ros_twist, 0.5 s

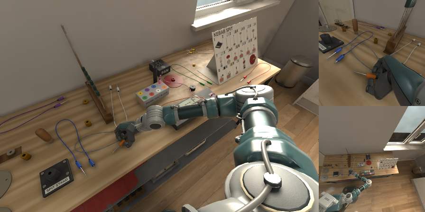R 460 -51 -1, -19 47 -86, 94 35 -1, 8, tips 18 30 106, 18 64 108, 6 44 74, -10 41 66, -22 39 60. Base. Camera 120 -43 595, 57 -33 -76, -51 -86 0

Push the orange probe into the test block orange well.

twist: {linear: {x: 0.001, y: -0.001, z: -0.003}, angular: {x: 0.00, y: 0.00, z: 0.00}}
gripper: {position: 0.008}
thumb: {thumb_x: 0.000, thumb_y: 0.000, thumb_z: 0.000}
index: {index_x: 0.000, index_y: 0.000, index_z: 0.000}
middle: {middle_x: 0.000, middle_y: 0.000, middle_z: 0.000}
ring: {ring_x: 0.000, ring_y: 0.000, ring_z: 0.000}
little: {little_x: 0.000, little_y: 0.000, little_z: 0.000}
cmd_vel: {linear: {x: 0.000, y: 0.000}, angular: {z: 0.000}}
